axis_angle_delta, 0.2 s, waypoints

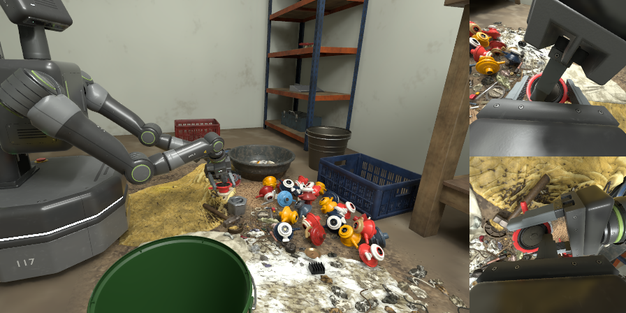R 660 -13 173, 29 31 -91, 14 92 36, 0. L 650 -44 160, 8 -91 -41, -99 -11 5, 76. Camera 399 -1022 625, 28 91 -31, 96 -29 1

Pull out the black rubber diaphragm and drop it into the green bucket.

right rotation: -0.97 0.22 -0.11 0.6
left position: 0.1 0.2 0.1; rotation: 0.70 -0.63 0.33 0.2; gripper: 6.6
